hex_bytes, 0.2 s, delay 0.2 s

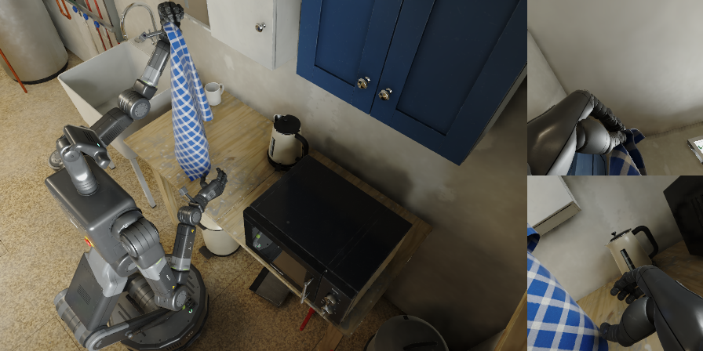R -221 1275 983, -15 26 95, 94 -25 21, 45, tips 15 17 125, 21 77 125, 4 77 125, -13 78 122, -27 79 109. L -303 681 1143, 36 -24 -90, 7 97 -23, 0, tips 17 -40 125, 22 -52 126, 8 -49 125, -13 -47 122, -27 -49 109. Camera 2261, 0 80 61, 100 0 0

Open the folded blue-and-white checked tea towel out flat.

80080080080080080086580080080080080080080080080080080080080080080080E8697E581F820812FFF800800800800800800800800800800800800800800800
